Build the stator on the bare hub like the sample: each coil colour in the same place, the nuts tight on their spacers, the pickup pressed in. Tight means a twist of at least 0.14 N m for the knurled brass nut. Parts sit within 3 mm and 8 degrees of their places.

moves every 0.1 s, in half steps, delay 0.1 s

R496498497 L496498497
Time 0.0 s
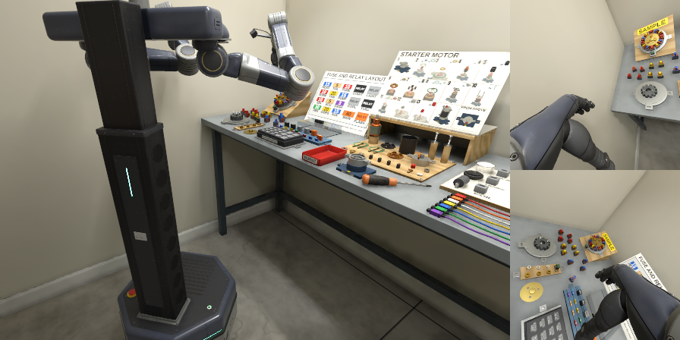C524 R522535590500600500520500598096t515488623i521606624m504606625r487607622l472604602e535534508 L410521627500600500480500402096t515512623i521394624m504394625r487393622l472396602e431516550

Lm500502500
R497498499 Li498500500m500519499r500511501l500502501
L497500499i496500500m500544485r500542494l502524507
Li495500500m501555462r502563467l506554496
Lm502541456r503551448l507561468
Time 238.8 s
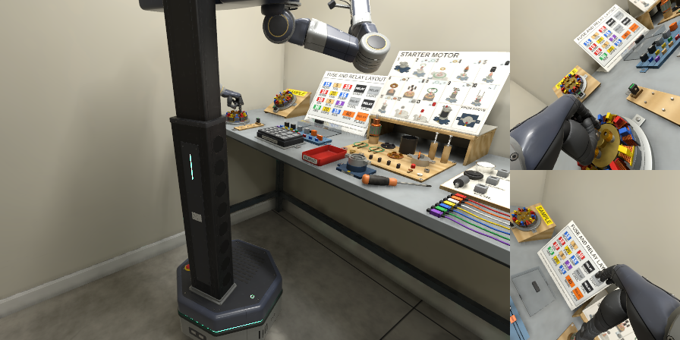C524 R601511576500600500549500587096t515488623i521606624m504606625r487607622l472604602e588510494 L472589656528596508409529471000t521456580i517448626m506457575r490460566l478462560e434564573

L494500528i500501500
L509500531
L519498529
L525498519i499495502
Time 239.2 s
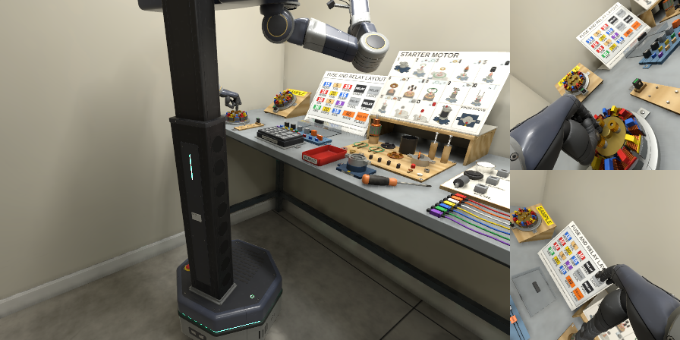C524 R600510576500600500549500587096t515488623i521606624m504606625r487607622l472604602e588510494 L470589661528596508409529470000t521456580i518458622m506457575r490460566l478462560e435563578

L525498501i499494502
L516498483i499493502
L503500470i499495502
L488500463i499495502
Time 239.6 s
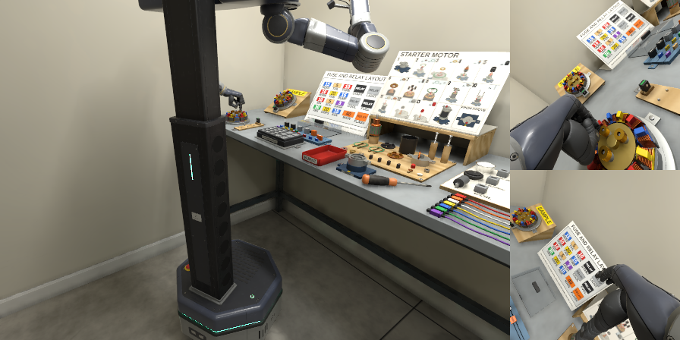C524 R600511576500600500549500587096t515488623i521606624m504606625r487607622l472604602e588510494 L475589662528596509409529470000t521456580i517453624m506457575r490460566l478462560e436563579

L476500465
L471500477i501505499
L471500496
L479500515i501508498
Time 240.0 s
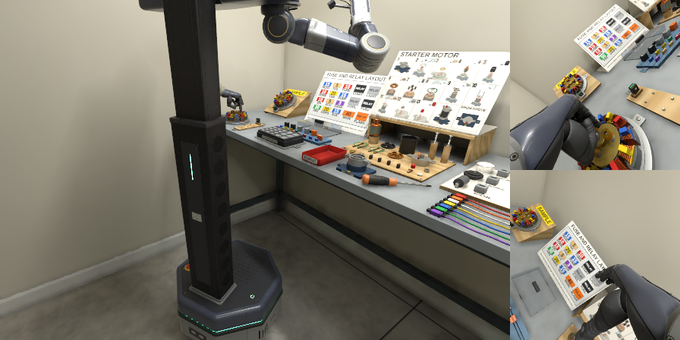C524 R601511576500600500549500587096t515488623i521606624m504606625r487607622l472604602e588510494 L472589656528596508409529471000t521456580i516444627m506457575r490460566l478462560e434564573

L488500530i500508498
L499500543i500505498
L509500545i499500500
L521502525i499497501
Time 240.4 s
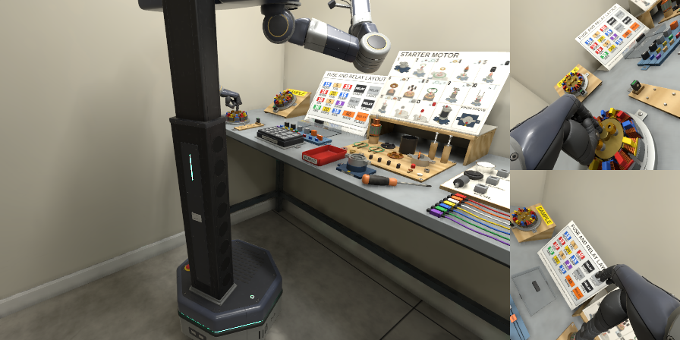C524 R600510575500600500549500587096t515488623i521606624m504606625r487607622l472604602e588510494 L471588660528596508409529471000t521456580i518459622m506457575r490460566l478462560e435563578

L524502504i498494503
L518498482i499495502
L505496469i499496501
L489498461i499497501
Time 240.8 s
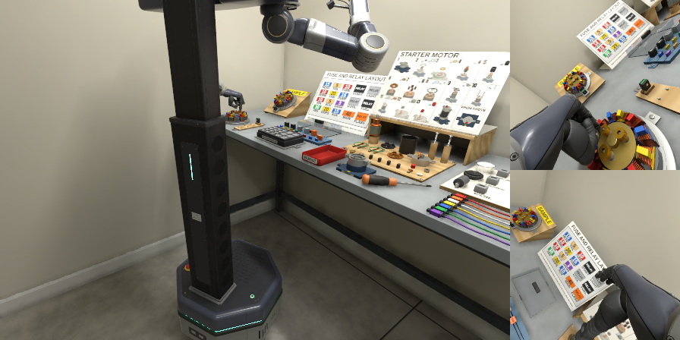C524 R600511577500600500549500587096t515488623i521606624m504606625r487607622l472604602e588510494 L475589663528596509409529470000t521456580i517453624m506457575r490460566l478462560e436563579

L476500465i499499500
L467500479
L470500497
L479500515i500502499
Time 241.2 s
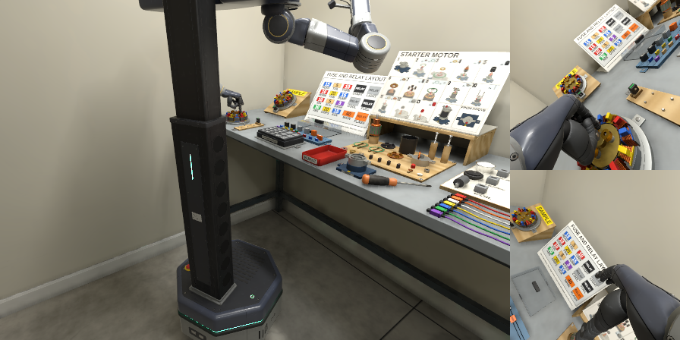C524 R601511576500600500549500587096t515488623i521606624m504606625r487607622l472604602e588510494 L473589656528596508409529471000t521456580i516447626m506457575r490460566l478462560e434564573

L494500528
L509500531e521494532
L518498527i500498501
L527498518i499497501
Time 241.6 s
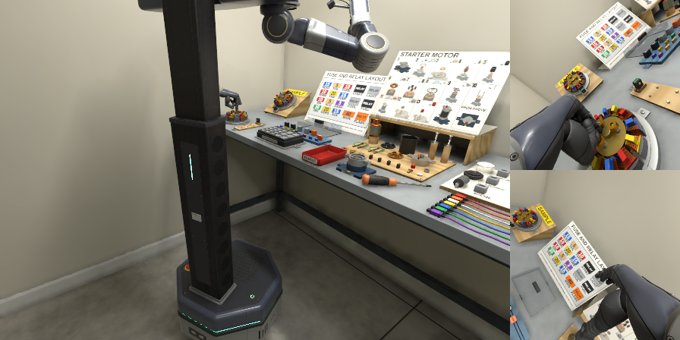C524 R600511576500600500549500587096t515488623i521606624m504606625r487607622l472604602e588510494 L470589661528596508409529470000t521457580i518457623m506457575r490460566l478462560e436563578

L523498506
L513500498i499494502
Li499495502
Li500498501
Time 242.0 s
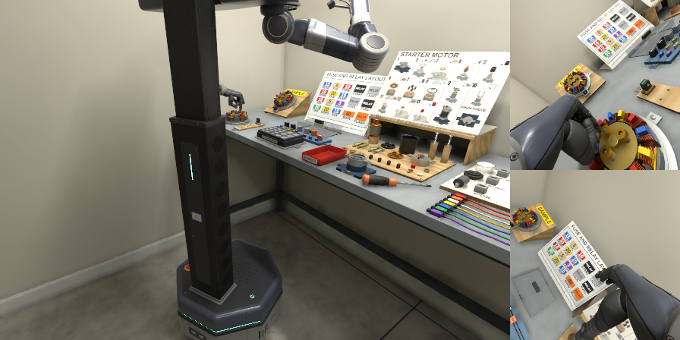C524 R600511576500600500549500587096t515488623i521606624m504606625r487607622l472604602e588510494 L475589664528596508409529470000t521456580i517454624m506457575r490460566l478462560e438562580

hold
hold
hold
L498500501
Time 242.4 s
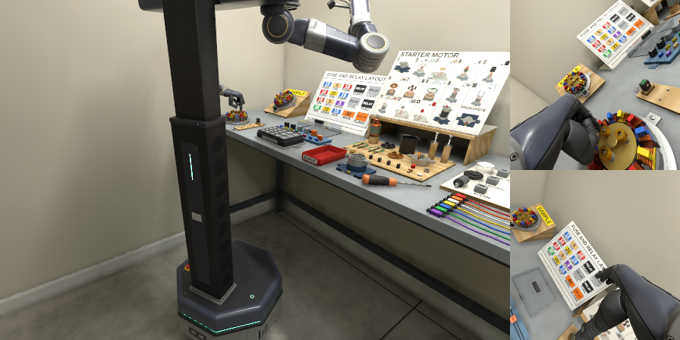C524 R600510576500600500549500587096t515488623i521606624m504606625r487607622l472604602e588510494 L474589663528596509409529470000t521456580i517451625m506457575r490460566l478462560e438563580

hold
hold
L496498500
hold
L498500496
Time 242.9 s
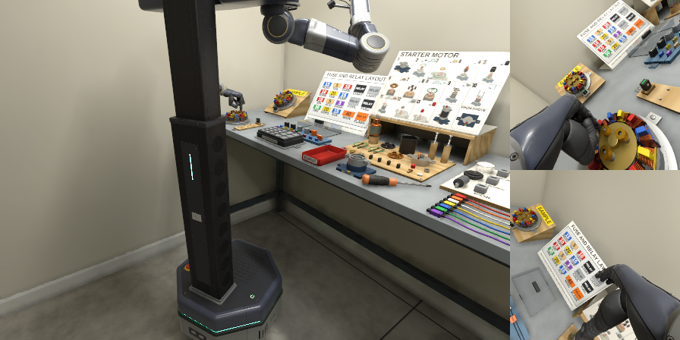C524 R600511576500600500549500587096t515488623i521606624m504606625r487607622l472604602e588510494 L474589664528596508409529470000t521456580i517451625m506457575r490460566l478462560e438562580

L503500487
L502498477
L494498470
L481500467i500503499
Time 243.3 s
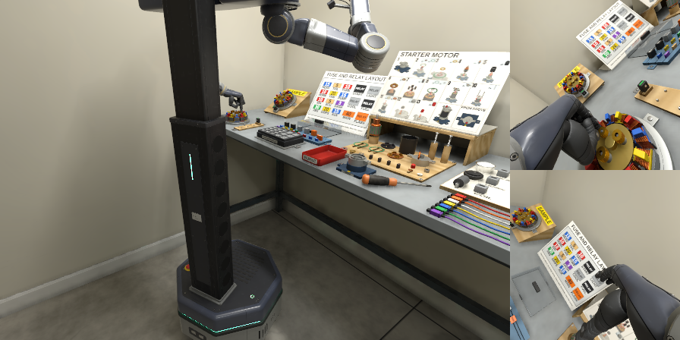C524 R600511576500600500549500587096t515488623i521606624m504606625r487607622l472604602e588510494 L475589661528596509409529470000t521456580i517450625m506457575r490460566l478462560e437563578

L473500473i500505499
L469500487i500506498
L472500507i501507498
L481500525i501508498
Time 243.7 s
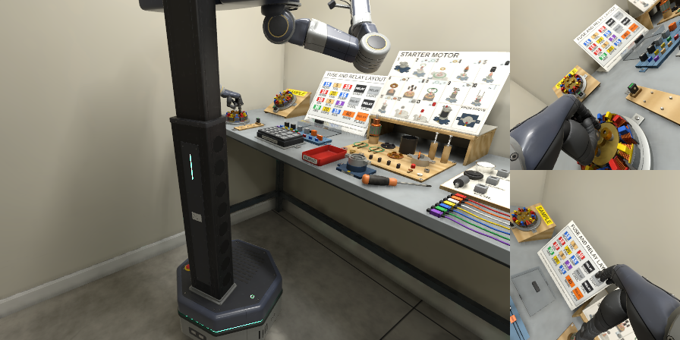C524 R601511576500600500549500587096t515488623i521606624m504606625r487607622l472604602e588510494 L472589656528596508409529471000t521456580i517448626m506457575r490460566l478462560e434564573

L494500537
L503500546i500504499
L509500545i499499500
L512500541i498493503
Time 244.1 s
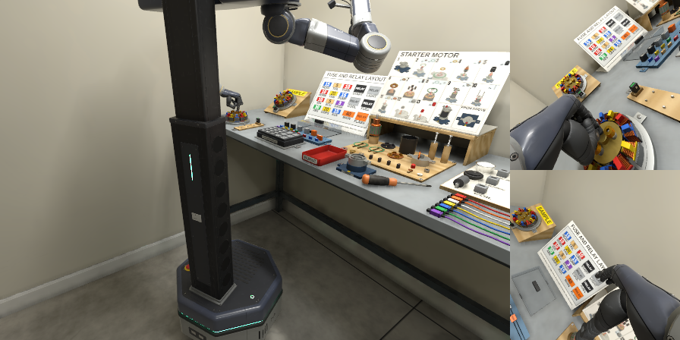C524 R601510575500600500549500587096t515488623i521606624m504606625r487607622l472604602e588510494 L472589658528596506408529472000t521456580i519462621m506457575r490460566l478462560e436563578

L508500538
Li497488505
Li496482508
Li495480509
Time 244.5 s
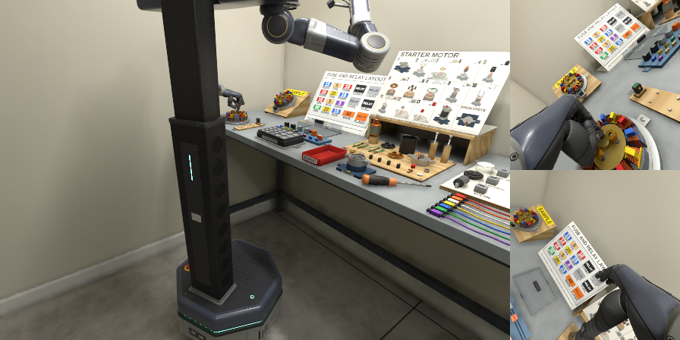C524 R600510575500600500549500587096t515488623i521606624m504606625r487607622l472604602e588510494 L474589659528596506409528471000t521458581i520468617m506457575r490460566l478462560e437563579

Li495478509
L503500523i494475510
L501498511i495478510
L496498497i494471511
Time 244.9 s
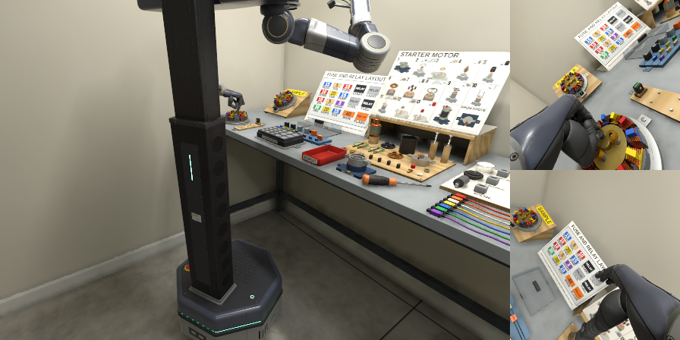C524 R600510575500600500549500587096t515488623i521606624m504606625r487607622l472604602e588510494 L474589659527596507409528470000t521458581i520469616m506457575r490460566l478462560e437563578

L491500487i494475509
L486500485i494471508
L485500487i494474506
L490500503
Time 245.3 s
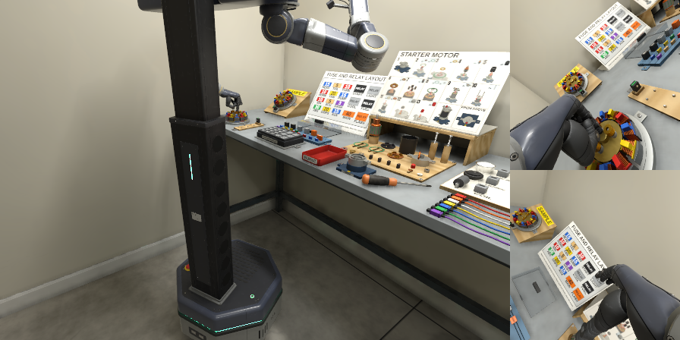C524 R600510577500600500549500587096t515488623i521606624m504606625r487607622l472604602e588510495 L471589657528596509409529470000t521457581i518455624m506457575r490460566l478462560e434564574

L496498518i496481503
L505498533i496483503
L515498544i496483503
L521500546
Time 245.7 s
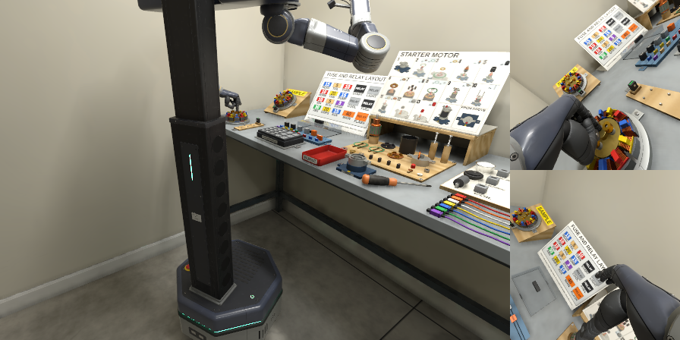C524 R600510575500600500549500587096t515488623i521606624m504606625r487607622l472604602e588510494 L470589657528596507409529471000t521456580i517453624m506457575r490460566l478462560e435563577

L527504531
L526504516
Li499496501
hold
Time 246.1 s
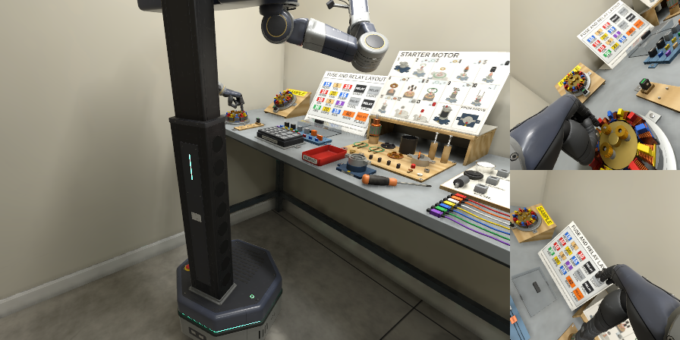C524 R600511577500600500549500587096t515488623i521606624m504606625r487607622l472604602e588510494 L474589664528596508409529470000t521456580i515438628m506457575r490460566l478462560e437562581

Li500504499
Li500505499
L499502489i501506499
L500502478i501506499
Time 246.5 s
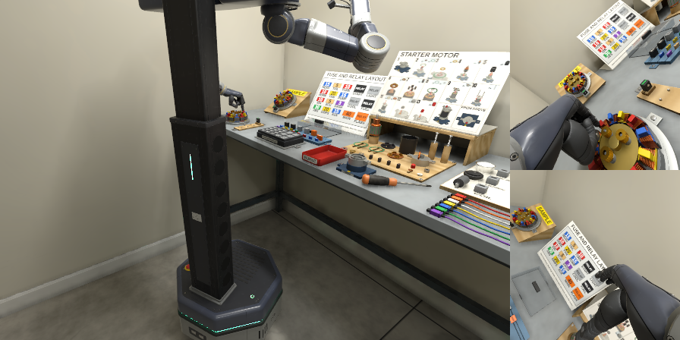C524 R600510576500600500549500587096t515488623i521606624m504606625r487607622l472604602e588510494 L475588663528596509409529470000t521456580i515440627m506457575r490460566l478462560e437562580

L492502466i501509498
L480502461i502512497
L473502473i501510497
L471502487i502512497
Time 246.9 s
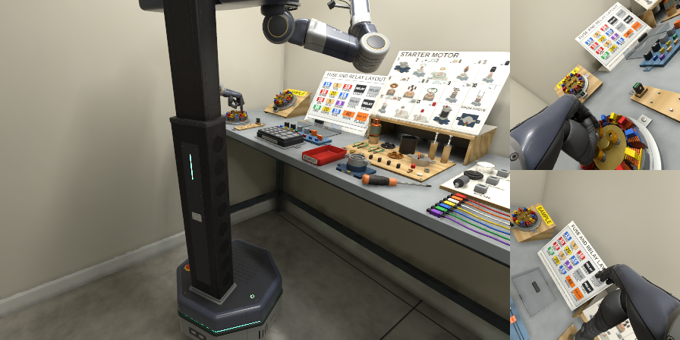C524 R600511576500600500549500587096t515488623i521606624m504606625r487607622l472604602e588510494 L474588659528596509409529470000t521456580i516444627m506457575r490460566l478462560e435564575

L472500503i502513496
L475500512i502514496
L478498513
L471496510i501515495
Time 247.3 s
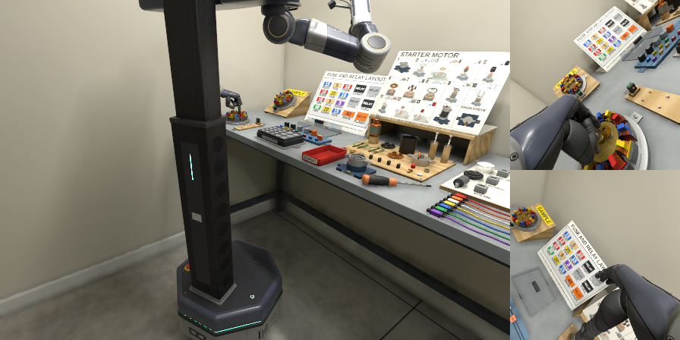C524 R601511576500600500549500587096t515488623i521606624m504606625r487607622l472604602e588510494 L471588656529596507409529472000t521456580i517444627m506457575r490460566l478462560e434564574

L461496506i502516495
L448496504i502519494
L444496504i503523493
L445494503i503528491
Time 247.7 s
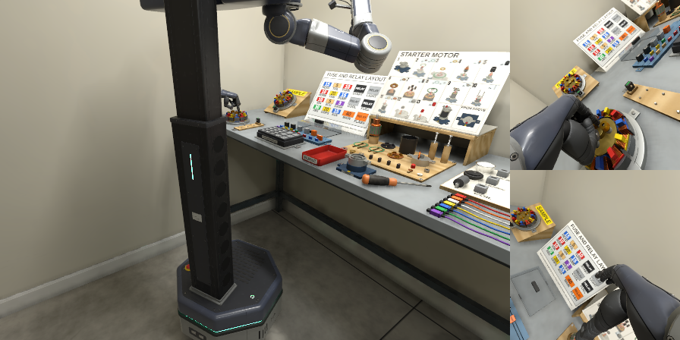C524 R601511576499600500549500587096t515488623i521606624m504606625r487607622l472604602e588510494 L469589655528596507408529472000t521456580i517437628m506457575r490460566l478462560e434564574

L448492512i503534490
L458492519i499539488
L470492526i497544486
L478492545i500543487
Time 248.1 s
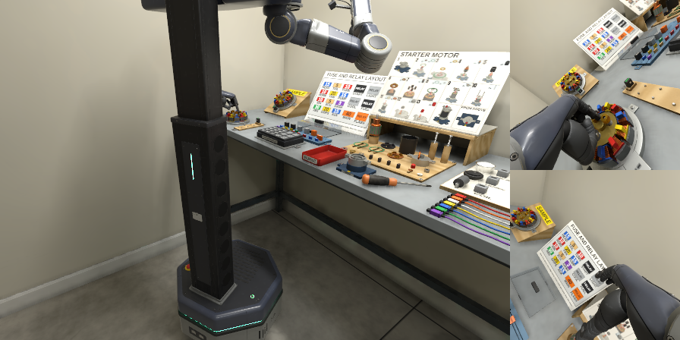C524 R601511577499600500549500587096t515488623i521606624m504606625r487607622l472604602e588510494 L465589656528596506408529473000t521456580i522427629m506457575r490460566l478462560e434564576

L486494547
L487496546i501538487
L482498536i501532488
L477498521i503530488
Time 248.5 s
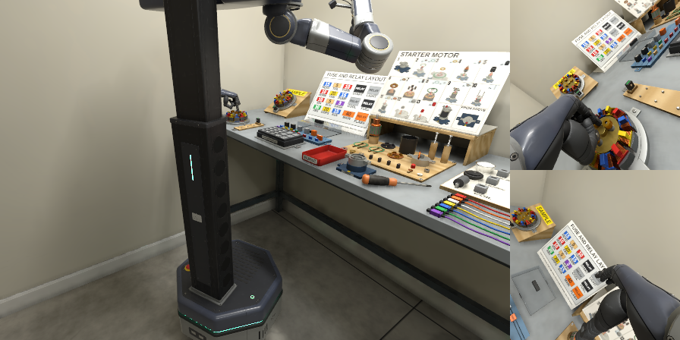C524 R601511574500600500549500587096t515488623i521606624m504606625r487607622l472604602e588509494 L468589657528596504407529475000t521456580i520442627m506457575r490460566l478462560e436563580

L479500481i505517492
L474498462
L469498460i505518492
L463500471
